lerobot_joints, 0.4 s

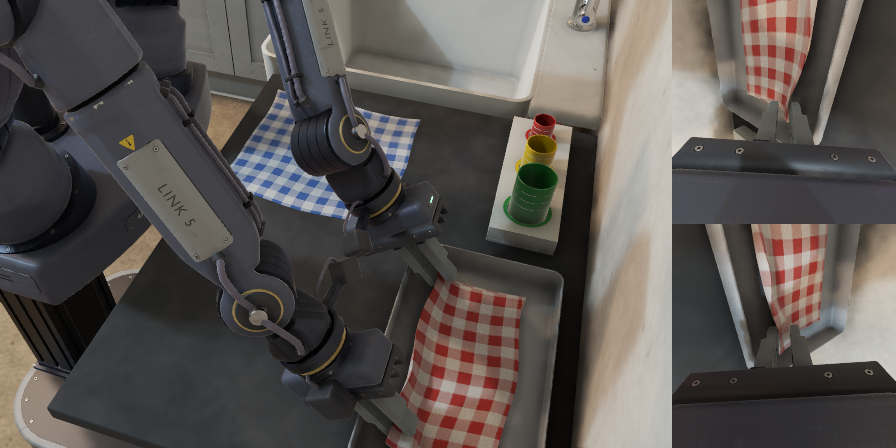R joints -9 42 -27 105 -44 -8 -57, 591 -274 38, 63 1 -78, 78 0 63, 14. L joints -33 61 -1 87 -83 34 10, 590 -67 38, 63 1 -78, -78 0 -63, 14. Torso joints 515. Base. Camera 629 -592 676, -21 65 -73, 95 31 0
{"right_j1.pos": -9.5, "right_j2.pos": 41.7, "right_j3.pos": -27.1, "right_j4.pos": 105.2, "right_j5.pos": -43.6, "right_j6.pos": -8.3, "right_j7.pos": -56.7, "right_grip.pos": 13, "left_j1.pos": -33.5, "left_j2.pos": 61.5, "left_j3.pos": -1.3, "left_j4.pos": 86.9, "left_j5.pos": -83.4, "left_j6.pos": 34.0, "left_j7.pos": 10.0, "left_grip.pos": 13, "t1.pos": 515.0, "forward.pos": 0.0, "left.pos": 0.0, "turn_left.pos": 0.0}

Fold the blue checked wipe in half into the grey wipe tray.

{"right_j1.pos": -11.1, "right_j2.pos": 37.3, "right_j3.pos": -28.0, "right_j4.pos": 109.3, "right_j5.pos": -44.0, "right_j6.pos": -7.1, "right_j7.pos": -57.3, "right_grip.pos": 17, "left_j1.pos": -35.4, "left_j2.pos": 58.1, "left_j3.pos": -1.0, "left_j4.pos": 91.0, "left_j5.pos": -83.1, "left_j6.pos": 35.2, "left_j7.pos": 11.5, "left_grip.pos": 16, "t1.pos": 515.1, "forward.pos": 0.0, "left.pos": -0.1, "turn_left.pos": 0.0}
